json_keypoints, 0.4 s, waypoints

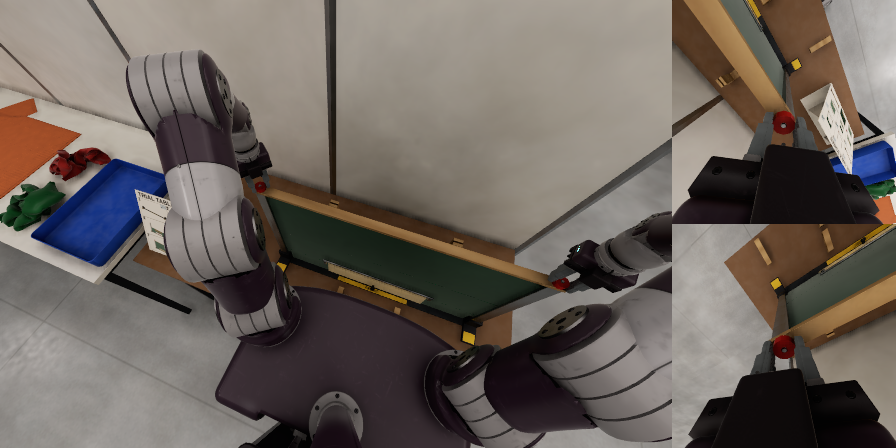R 371 -403 1241, 0 0 -100, 35 94 0, 30. L 370 397 1242, 0 0 -100, -75 66 0, 31. Base. Camera 5 23 1833, 47 18 -86, 35 -93 0
{"right": {"points": [371.1, -403.3, 1360.8, 362.0, -427.0, 1240.9, 379.5, -379.9, 1240.8]}, "left": {"points": [370.0, 396.8, 1362.0, 351.0, 413.5, 1241.9, 389.2, 380.1, 1242.0]}, "base": [0.0, 0.0, 0.000]}

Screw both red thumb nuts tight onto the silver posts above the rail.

{"right": {"points": [371.4, -403.2, 1361.0, 359.6, -434.0, 1241.2, 382.2, -372.9, 1240.9]}, "left": {"points": [370.0, 397.2, 1361.2, 345.7, 418.4, 1241.2, 394.5, 375.9, 1241.2]}, "base": [0.0, -0.2, 0.000]}
